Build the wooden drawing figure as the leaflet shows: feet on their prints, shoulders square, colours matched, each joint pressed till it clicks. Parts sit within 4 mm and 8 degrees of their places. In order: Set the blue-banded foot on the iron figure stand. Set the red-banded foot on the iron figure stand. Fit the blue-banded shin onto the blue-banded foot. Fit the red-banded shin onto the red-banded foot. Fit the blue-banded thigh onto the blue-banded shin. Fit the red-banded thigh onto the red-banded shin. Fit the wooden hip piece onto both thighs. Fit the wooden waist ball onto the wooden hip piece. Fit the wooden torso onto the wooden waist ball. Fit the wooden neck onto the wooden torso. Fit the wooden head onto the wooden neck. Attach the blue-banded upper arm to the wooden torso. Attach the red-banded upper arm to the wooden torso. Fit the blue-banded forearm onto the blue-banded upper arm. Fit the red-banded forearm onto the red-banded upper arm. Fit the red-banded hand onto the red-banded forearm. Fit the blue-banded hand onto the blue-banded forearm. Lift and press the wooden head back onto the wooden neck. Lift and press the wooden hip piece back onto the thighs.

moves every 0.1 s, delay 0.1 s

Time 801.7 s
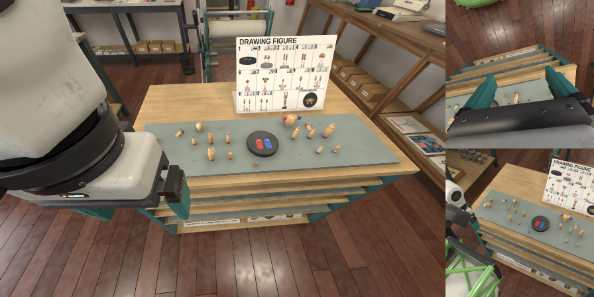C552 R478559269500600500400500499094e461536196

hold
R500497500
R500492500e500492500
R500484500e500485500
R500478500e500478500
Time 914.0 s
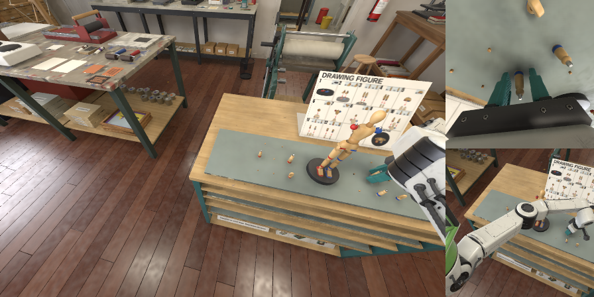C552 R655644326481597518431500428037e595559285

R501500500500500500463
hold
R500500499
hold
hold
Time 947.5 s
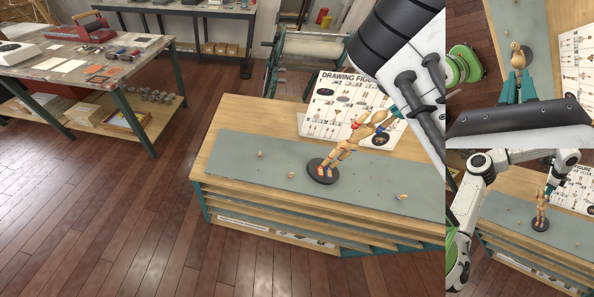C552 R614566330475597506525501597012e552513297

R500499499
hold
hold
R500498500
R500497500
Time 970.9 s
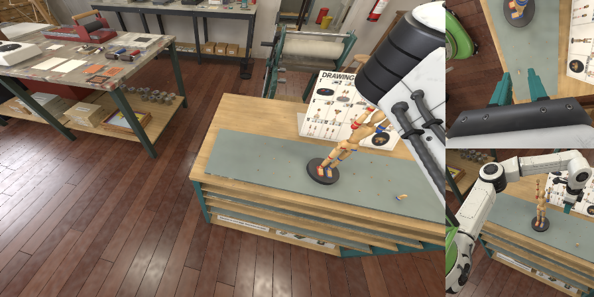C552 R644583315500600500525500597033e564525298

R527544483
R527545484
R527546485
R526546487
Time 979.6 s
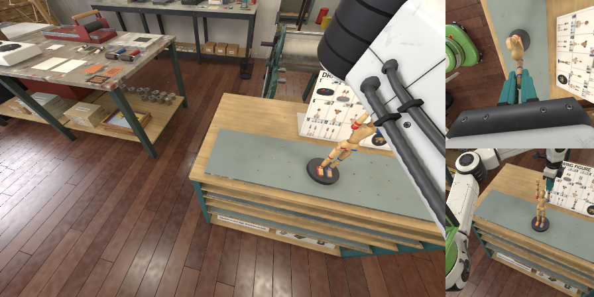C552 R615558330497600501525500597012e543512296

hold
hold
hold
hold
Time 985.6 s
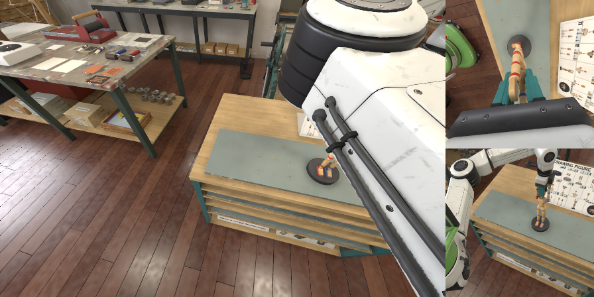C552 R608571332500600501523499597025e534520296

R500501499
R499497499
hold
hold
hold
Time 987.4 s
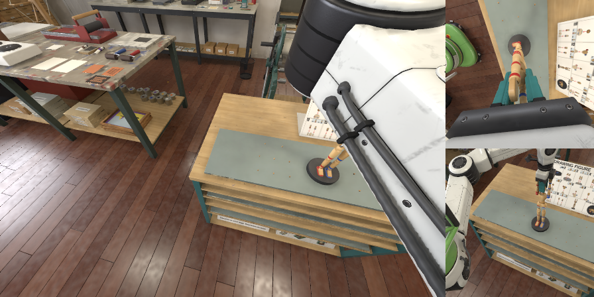C552 R608566332500600501523499597025e534518296

R500510500
R500507499
R500505499
R500503500
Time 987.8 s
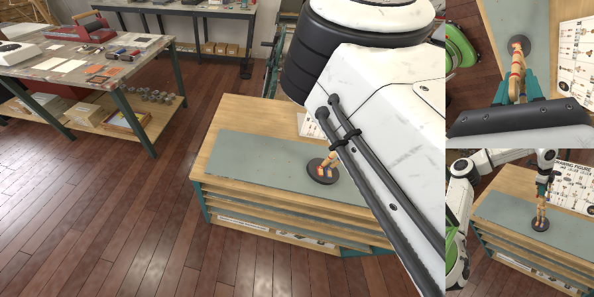C552 R608570332500600501523499597025e534520296

R500500500
hold
hold
R500502500e501497500
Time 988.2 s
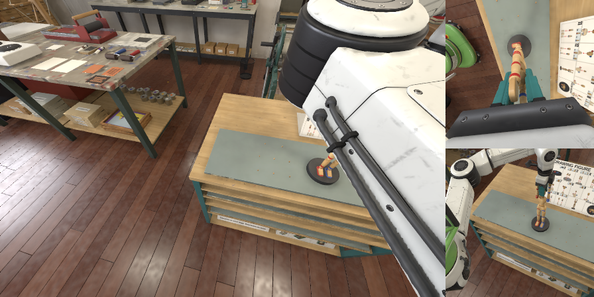C552 R608571332500600501523499597025e534520296

R500505500
R500507500
R499508500
R500509499
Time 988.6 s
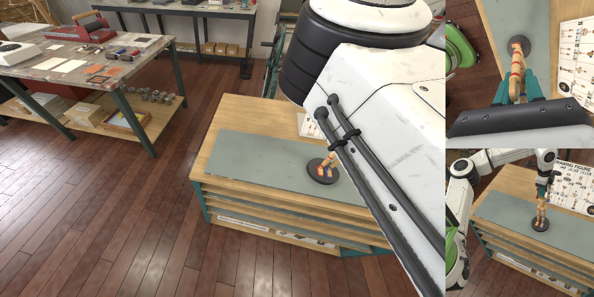C552 R608572332500600501523499597025e534520296

hold
hold
R499508500
hold
R500505499
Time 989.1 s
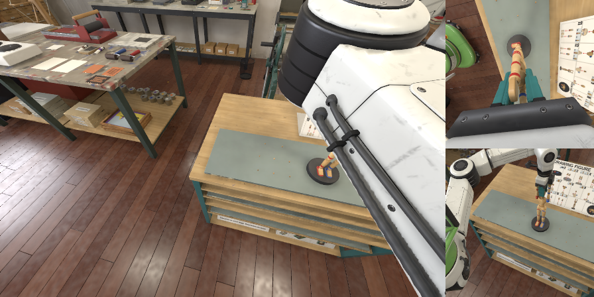C552 R608572332500600501523499597025e533520296

R500502499
R500500499
R500498499
hold
R500497499
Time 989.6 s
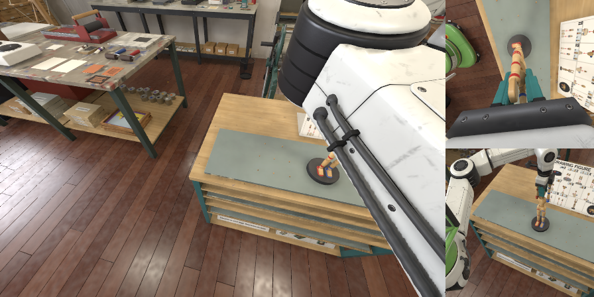C552 R608571332500600501523499597025e533520296

hold
hold
hold
R500495501
R500490502
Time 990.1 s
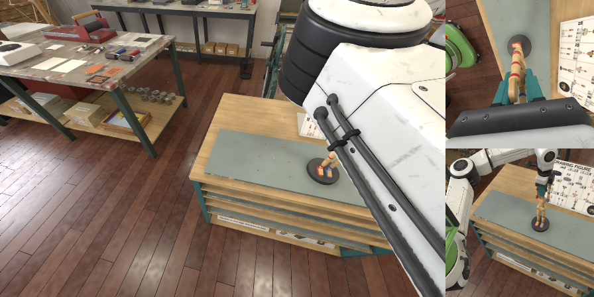C552 R608571332500600501523499597025e534519296

R500487501
R500487500
R501491500
hold
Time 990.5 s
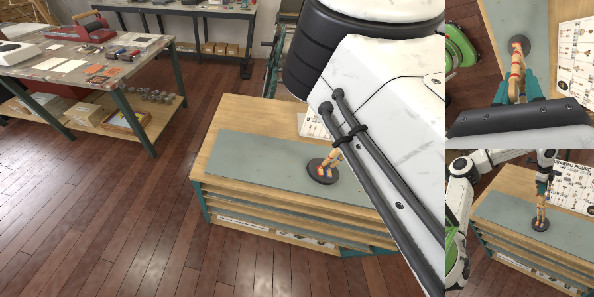C552 R608566332500600501523499597025e534517296

R500503499
R499508499
R500510500
R500508500
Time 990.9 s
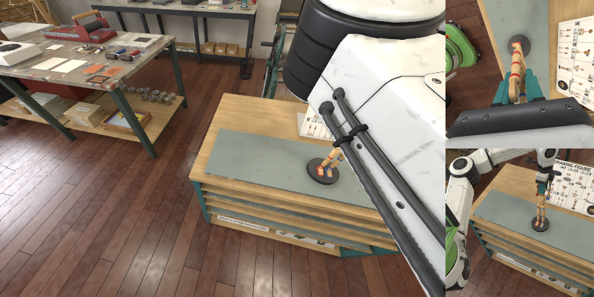C552 R608568332500600501523500597025e534519296

R500506500e500499500
R500505500e500499500
hold
hold
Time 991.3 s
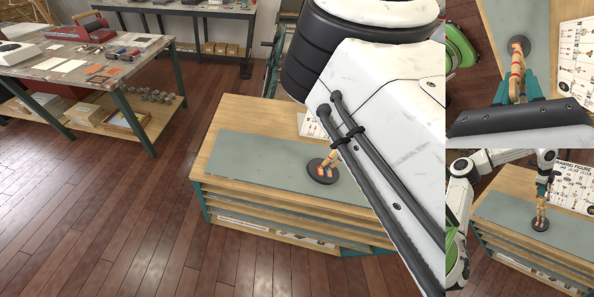C552 R608571332500600500523500597025e534519296

hold
R500501500
R500504500
R500505499
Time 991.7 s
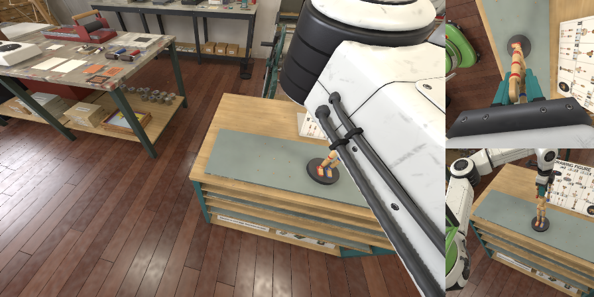C552 R608571332500600501523499597025e534520296

R500505499
hold
R500505500
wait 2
R500503500
R500502500
R500500500
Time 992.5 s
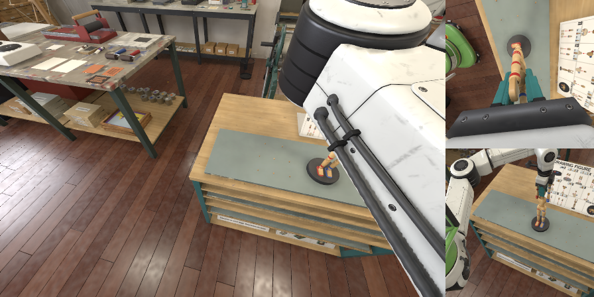C552 R608571333500600501523499597025e534520296

R500499499
hold
R500498500
hold
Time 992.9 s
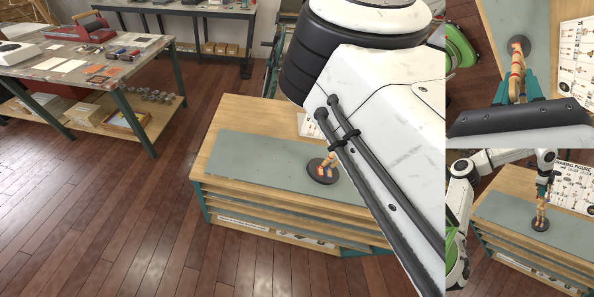C552 R608571332500600501523499597025e534520296

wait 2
R500500499500500500540
R500500499500500500540
R500500500500500500540
R500499500500500500540
R500499500500500500540
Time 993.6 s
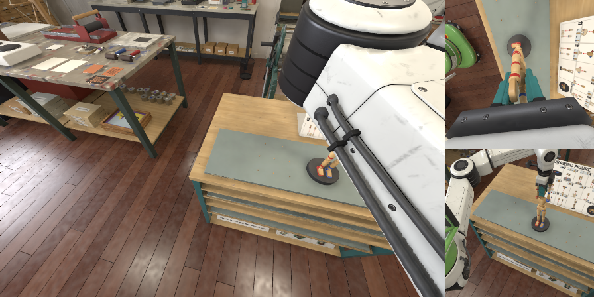C552 R608571332500600500523499597030e534520296

R500500499500500500540
R500500500500500500535
hold
hold
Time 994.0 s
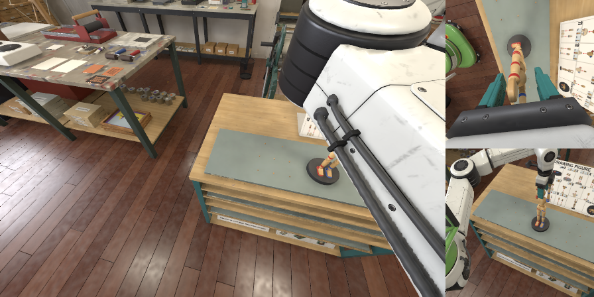C552 R608571333500600500523500597066e534520296

hold
hold
hold
R500495499
R500487499
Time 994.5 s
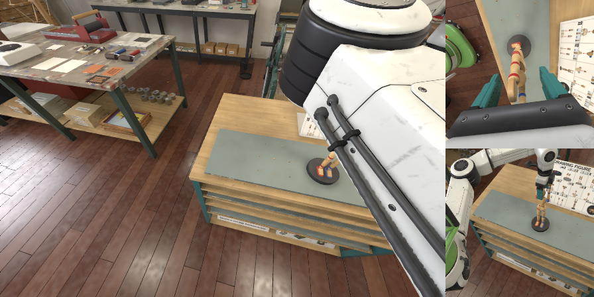C552 R608570332500600500523500597074e534520296

R500475499
R500462500e504478497
R500457497500499500500e504475496
R500461492499497499500e502479496
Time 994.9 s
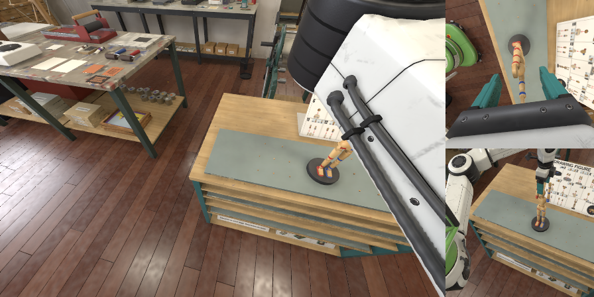C552 R608557332500600501523499597074e535512295

R500471484499493497500e492487495
R499480474499488494500e481494494
R499490470499485491500e475501494
R499500473499484490500e473507494
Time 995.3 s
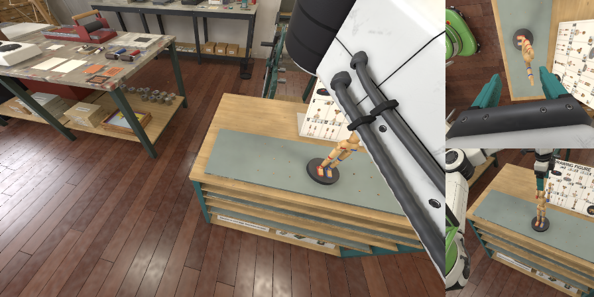C552 R608547323508600500508499600074e528509293

R499510478500483490500e472512494
R499516483500483490500e474515494
R499521488500483491500
R499523493501483491500
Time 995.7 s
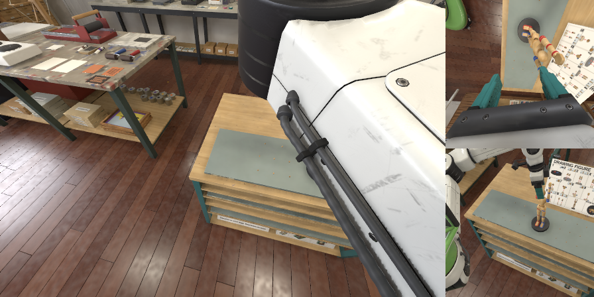C552 R607553315522598504482499598074e517514290

R499525496502483490500
R499527498503484491500
R499527499503484491500
R499526501504483491500e482517492
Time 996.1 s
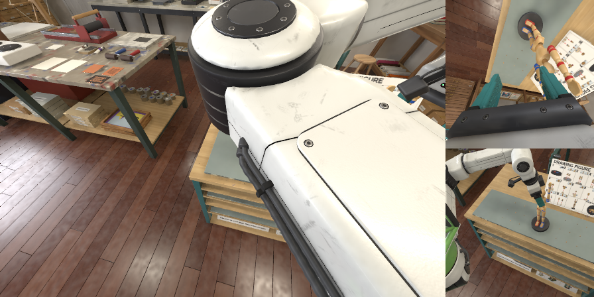C552 R607565314532593515459500591074e508523287

R499524502505483492500e486513493
R499523503505484492500e487512493
R499521504505484492500e491514495
R499519504506483493500e494513497
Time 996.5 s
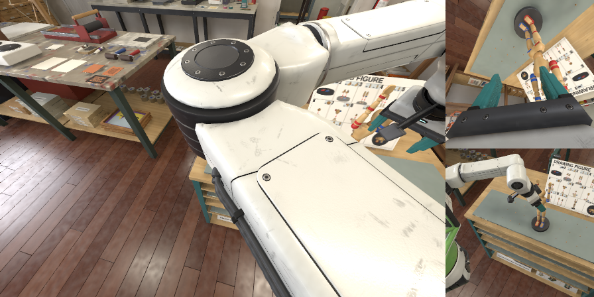C552 R606575315538587530437500578074e503529285

R500517505507483493500e497510499
R500516505507483493500
R500513506507483494500
R500511506508483495500
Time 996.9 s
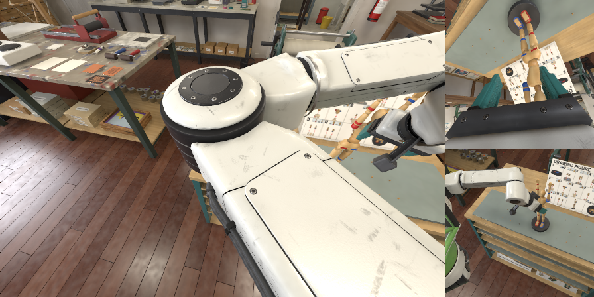C552 R606581318536580549420500560074e503534284

R499511506508483495500
R499510507508483495500
R499510508509483496500
R499511509509483497500
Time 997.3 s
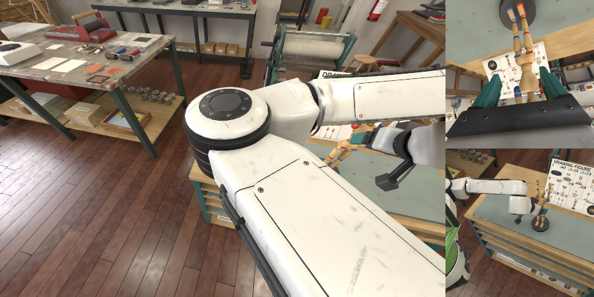C552 R606586321527570566407500538074e507541287

R500513508508486498500
R500515507505491499500e513513504
R500513504502495500500e507506503
R499507501501498500500
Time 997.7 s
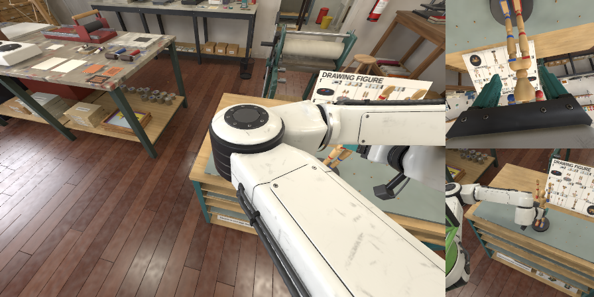C552 R606592324518564574403500524074e513547289

hold
hold
hold
R501504506
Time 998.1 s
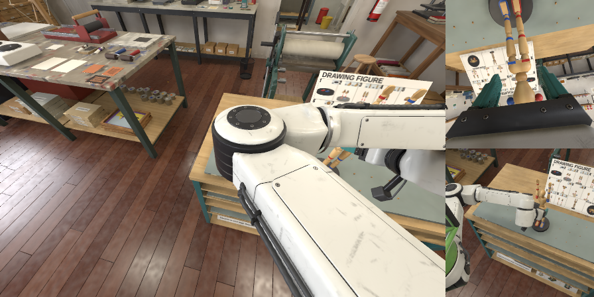C552 R606593324518564575403500523074e513547289

R503509512
R503512514
R503512515
R503511514
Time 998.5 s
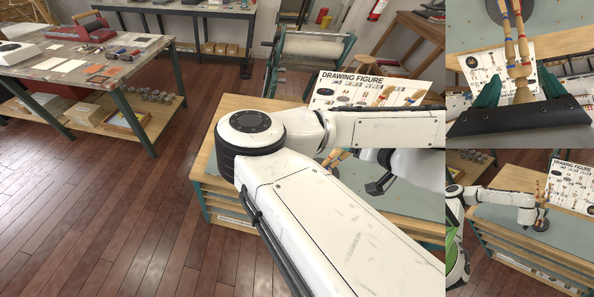C552 R607597330518564575403500523074e514550289

R503509512
R502506508
R501504505
hold
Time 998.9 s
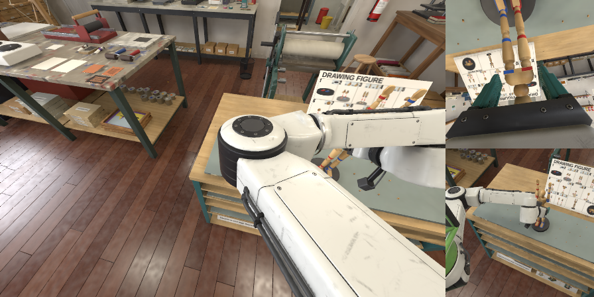C552 R608601334518564575403500523074e515552289

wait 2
R500499500500500500460
R500499500500500500460
R500499500500500500460
hold
R500500500500500500460
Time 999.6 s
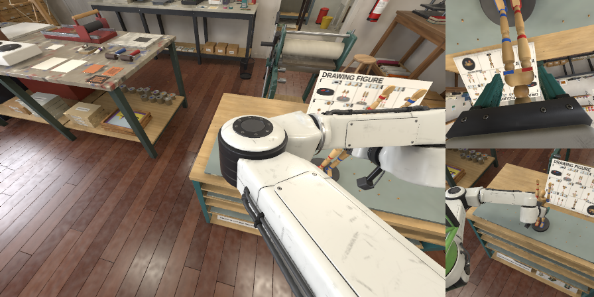C552 R608600334518564575403500523060e515552289

R500500500500500500460
R500500500500500500490
R500500499500500500490
R500501499500500500490e500496501
R500502500500500500490e501497501
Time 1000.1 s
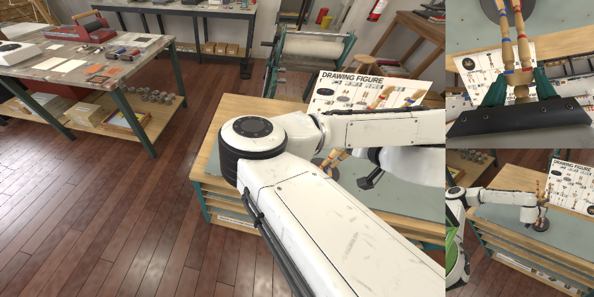C552 R608601334518564575403500523053e515551289

R500503500
R499504501
R500505501
hold
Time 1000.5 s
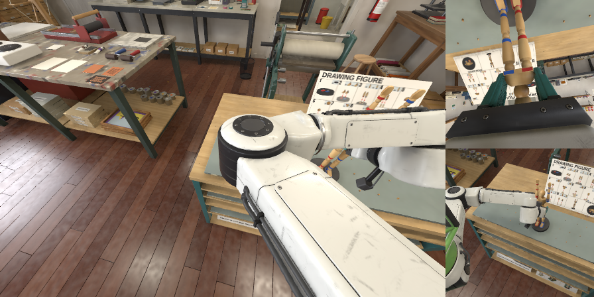C552 R608601334518563575403501523053e515551289

hold
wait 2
R500503499
R500501499
R500500499
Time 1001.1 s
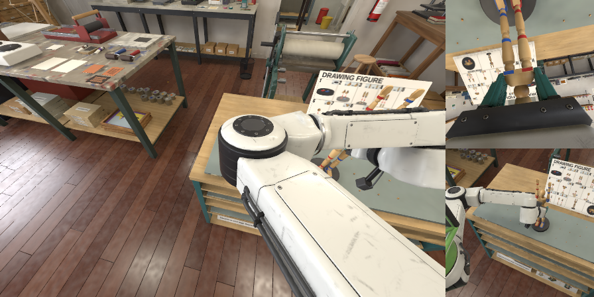C552 R608601334518563575403500523053e515551289

R500499500
R500498500
hold
hold
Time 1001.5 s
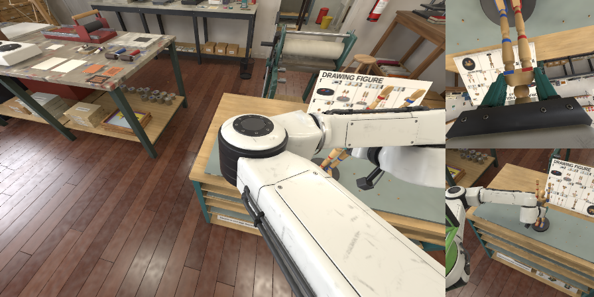C552 R608601334518564575403500523053e515551289

hold
hold
R500499499
hold
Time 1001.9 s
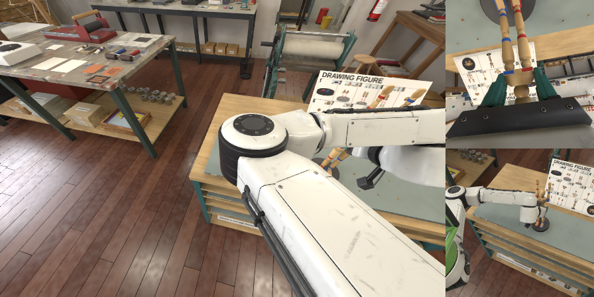C552 R608600334518564575403500523053e515551289

hold
hold
R499499500
R498499500
R498499500
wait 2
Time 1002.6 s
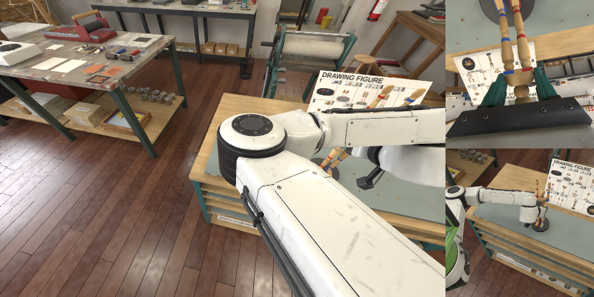C552 R607600334518564575403500523053e514551289

R500496500
R502493499
R502489499
R501485499
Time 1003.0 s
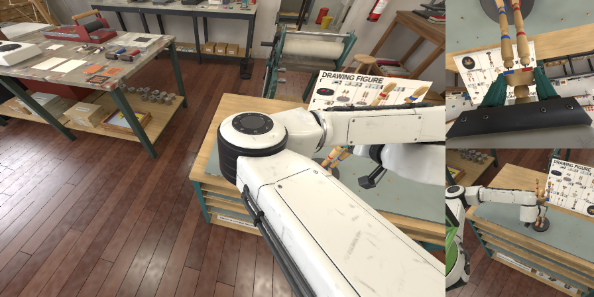C552 R608598334518564575403500523053e515550289

R500481500e500488502
R500478500e500486502
R500478500e500486502
R500482500e500487502
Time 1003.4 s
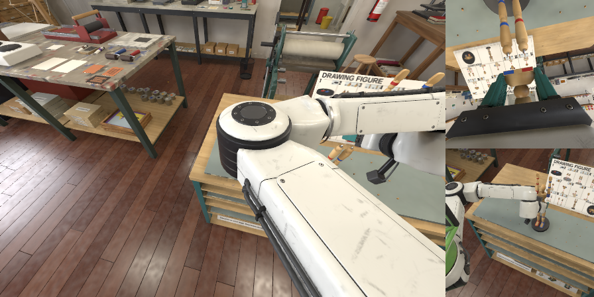C552 R608590334518564575403500523053e514545290

R500487500e500493501
R500491500e500497500
Re500498500
R500498500
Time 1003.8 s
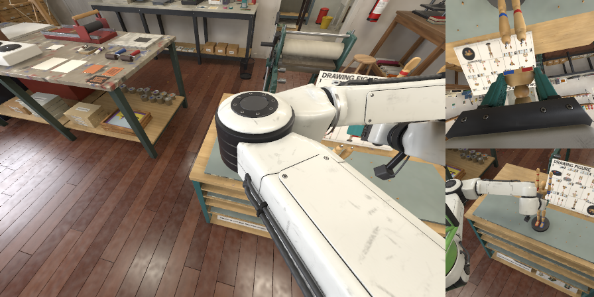C552 R608586334518564575403500523053e514542290

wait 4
R500500500
R500501500
hold
hold
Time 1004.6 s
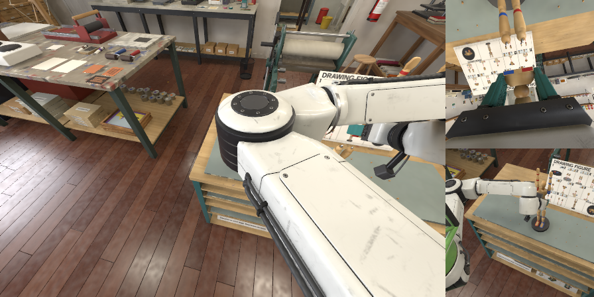C552 R608586334518564575403500523053e514543290

hold
R500506499
R500514499
R500519500
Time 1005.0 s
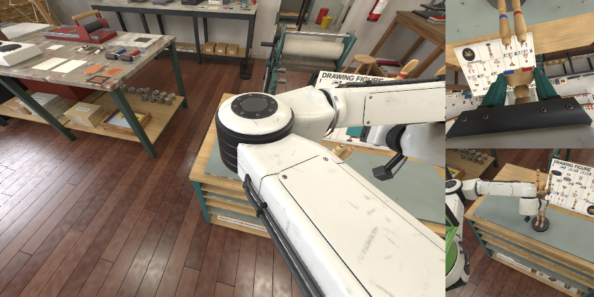C552 R608589334518564575403500523053e514545290

R500521500
R500519500e501509499
R500516499
R500511499
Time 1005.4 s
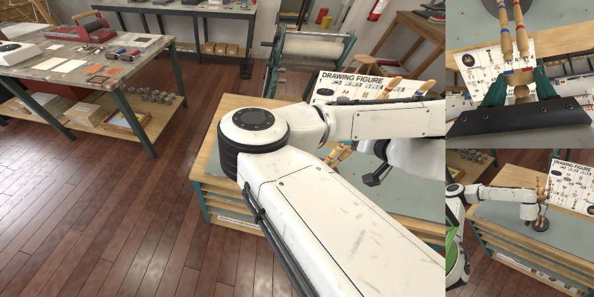C552 R608597334518564575403500523053e515549289

R500508500
R500506500
R500506499
R500506500
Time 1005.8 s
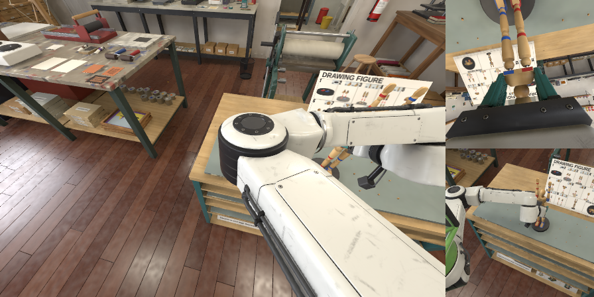C552 R608600334518564575403500523053e515551289

R500506501
R500505500
hold
hold
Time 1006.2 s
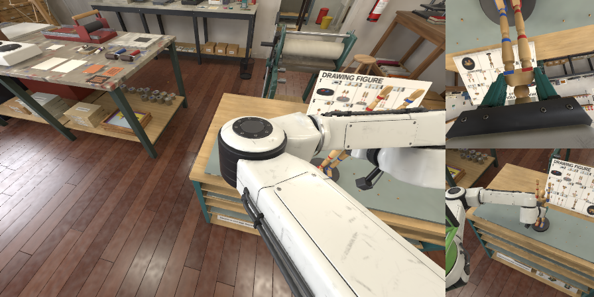C552 R608601334518563575403500523053e515552289

R500503500
R500502499
R499501499
R499500499
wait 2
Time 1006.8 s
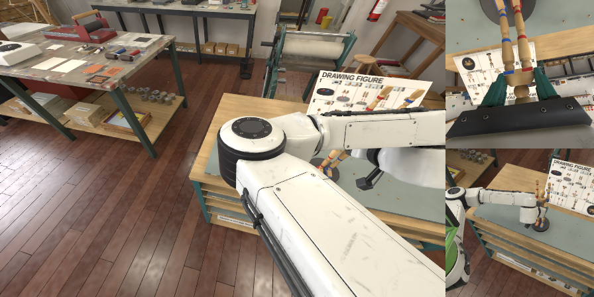C552 R608601334518564575403500523053e515552288

R500499500
hold
hold
R500498499
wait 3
